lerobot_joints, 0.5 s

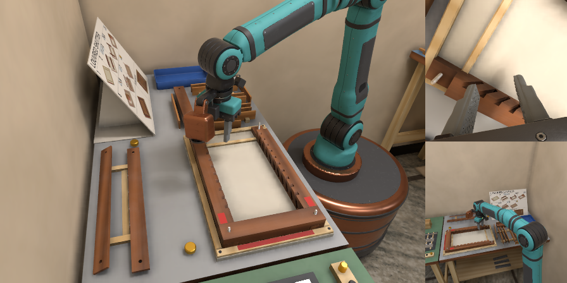R joints -25 8 99 1 74 -26, 661 288 88, -1 1 -100, -77 63 1, 44. Camera 793 966 607, -13 -77 -62, -99 16 2
{"j1.pos": -25.5, "j2.pos": 7.6, "j3.pos": 98.5, "j4.pos": 0.5, "j5.pos": 73.9, "j6.pos": -25.5, "grip.pos": 40}

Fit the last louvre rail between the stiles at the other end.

{"j1.pos": -13.7, "j2.pos": 6.7, "j3.pos": 100.5, "j4.pos": 0.0, "j5.pos": 72.7, "j6.pos": -58.5, "grip.pos": 40}
